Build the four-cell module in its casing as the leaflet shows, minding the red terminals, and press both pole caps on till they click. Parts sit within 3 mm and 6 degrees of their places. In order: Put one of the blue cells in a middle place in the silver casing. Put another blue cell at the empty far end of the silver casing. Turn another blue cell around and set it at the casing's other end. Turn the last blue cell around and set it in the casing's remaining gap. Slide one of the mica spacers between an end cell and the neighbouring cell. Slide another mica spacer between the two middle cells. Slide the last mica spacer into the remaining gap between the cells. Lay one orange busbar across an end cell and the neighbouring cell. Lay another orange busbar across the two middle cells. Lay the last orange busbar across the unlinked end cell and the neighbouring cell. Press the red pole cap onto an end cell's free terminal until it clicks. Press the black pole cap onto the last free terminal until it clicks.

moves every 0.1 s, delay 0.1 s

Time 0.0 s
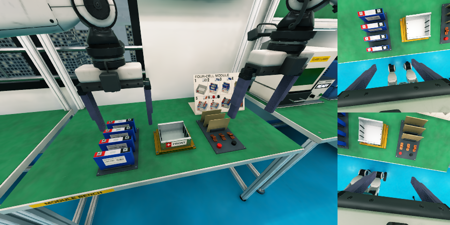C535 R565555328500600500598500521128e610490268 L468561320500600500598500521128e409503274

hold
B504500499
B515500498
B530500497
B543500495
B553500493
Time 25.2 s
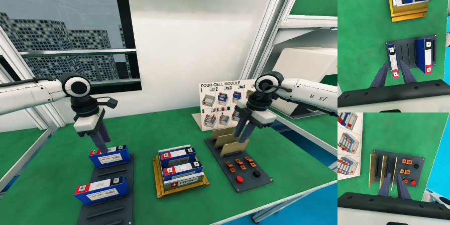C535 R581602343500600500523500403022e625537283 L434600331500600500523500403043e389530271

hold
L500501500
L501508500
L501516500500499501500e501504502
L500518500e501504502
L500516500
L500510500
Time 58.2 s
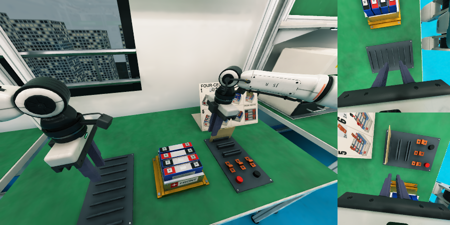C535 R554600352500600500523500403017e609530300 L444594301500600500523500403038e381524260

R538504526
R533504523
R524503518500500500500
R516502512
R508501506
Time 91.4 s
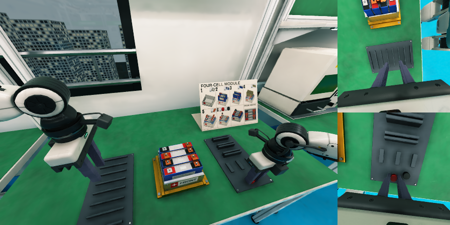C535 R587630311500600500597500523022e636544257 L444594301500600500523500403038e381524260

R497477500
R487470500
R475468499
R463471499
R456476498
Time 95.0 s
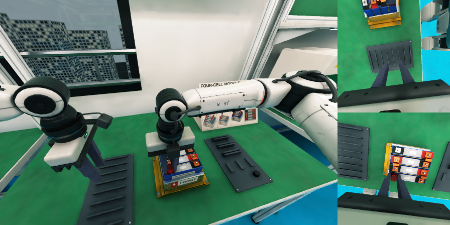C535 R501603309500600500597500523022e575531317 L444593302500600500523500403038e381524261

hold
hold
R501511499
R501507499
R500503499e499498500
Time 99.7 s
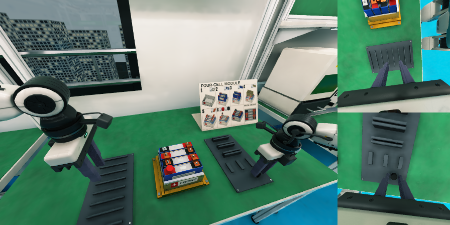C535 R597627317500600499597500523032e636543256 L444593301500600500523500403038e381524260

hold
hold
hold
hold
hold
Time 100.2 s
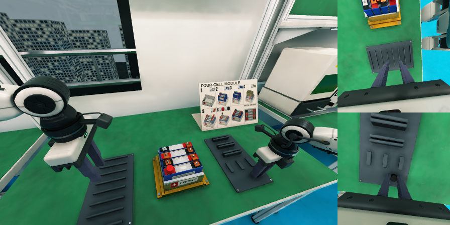C535 R597630317500600500597500523023e636543256 L444593301500600500523500403038e381524260

hold
R500488500
R497477501
R485470502
R472470504
R460474506
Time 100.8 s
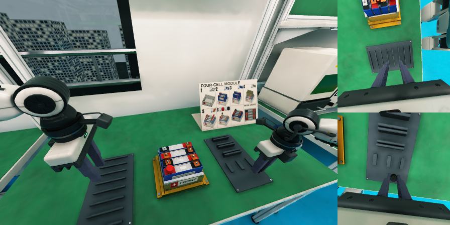C535 R592620318500600501597500523023e636543256 L444593301500600500523500403038e381524260

R452479507e488496539
R449482506e484492543 Le500499500
R449482507e481490543
R450481507e478490542
R449482507e472488543
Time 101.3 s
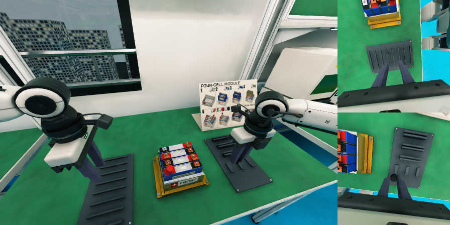C535 R566609321501600500597499523023e629540276 L444594301500600500523500403038e381524260

R449482507
R449482507
R449482507
R449483507500500501500
R448489507
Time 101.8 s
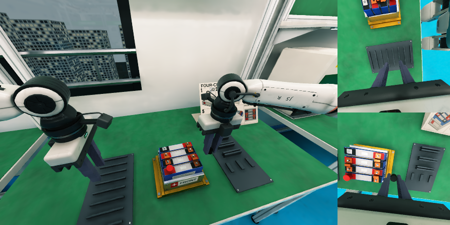C535 R538598325501600500597499523023e611534299 L444593301500600500523500403038e381524260

R447496507
R446500507e451493524
R446501508500500501500
R450501507
R456502506
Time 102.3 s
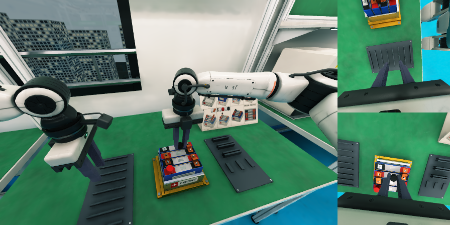C535 R509597329501600499597499523023e584530313 L444594301500600500523500403038e381524260

R467502505
R478501504
R489500502
hold
R500500500
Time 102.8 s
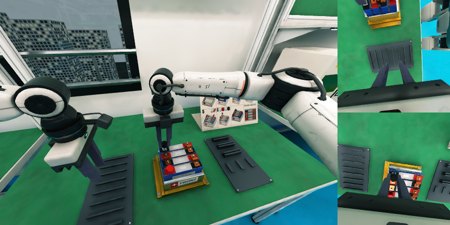C535 R495597331500600500597500523023e569530317 L444594301500600500523500403038e381524260

hold
R500501500
R500504501
R501508501
R501509500
R500508500
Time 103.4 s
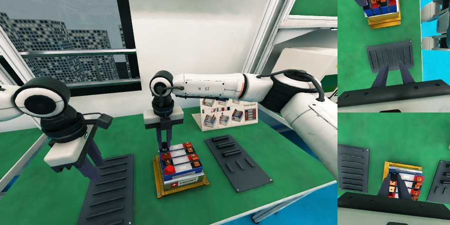C535 R496600331500600500597500523023e569531317 L444594301500600500523500403038e381524260

R500508500501500500500
R500508500
R500508500
R500509500
R500513500
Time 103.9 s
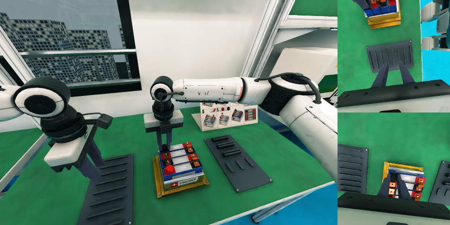C535 R495603331500600501597500523023e569533318 L444594302500600500523500403038e381524260

R500515500499500499500
R500516500
hold
hold
R501511499
R501507499
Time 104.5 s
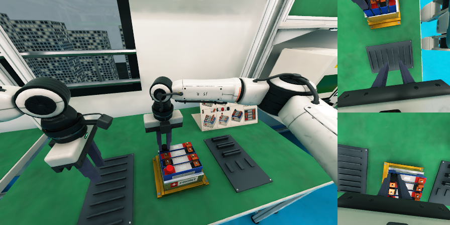C535 R495603332500600501597500523023e569533318 L444594302500600500523500403038e381524261

R500503500
R500500500
R500499500
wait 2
R500499499500500500510
hold
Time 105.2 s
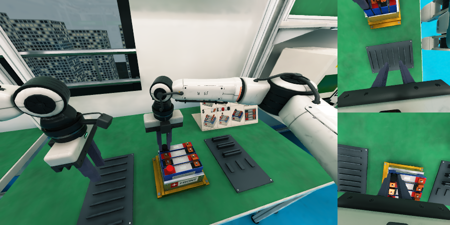C535 R496603331500600500597500523023e569533317 L444594301500600500523500403038e381524260

hold
R500499500
hold
hold
R500495500
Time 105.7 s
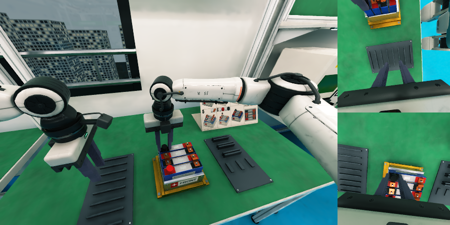C535 R496603331500600501597500523033e569533317 L444594301500600500523500403038e381524260

R500485500
R504475501500500500507
R512471503e509484496
R521472505500500500521e518484494
R528476506
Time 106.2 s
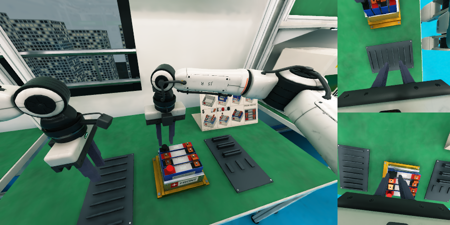C535 R498593332500600501597500523033e571528316 L444594301500600500523500403038e381524260

R528482506500500500515
R522488505
R513493503
R505497502
R501499501
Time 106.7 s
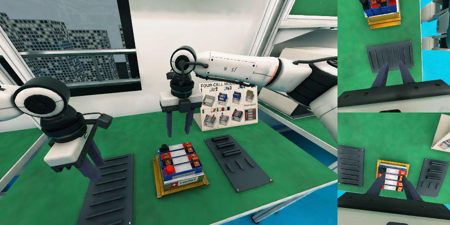C535 R510584335500600501597500523060e582525313 L444594301500600500523500403038e381524260

hold
hold
hold
hold
hold
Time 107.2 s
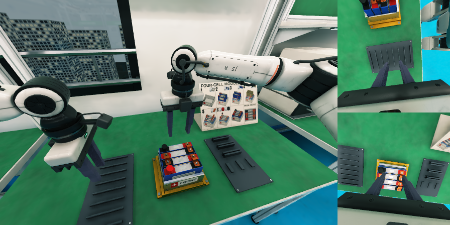C535 R510584335500600501597500523060e582525313 L444594301500600500523500403038e381524260

hold
hold
hold
hold
hold
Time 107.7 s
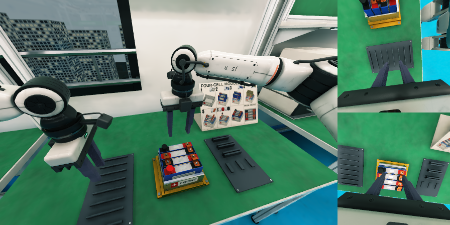C535 R510584335500600501597500523060e582525313 L444594301500600500523500403038e381524260

done
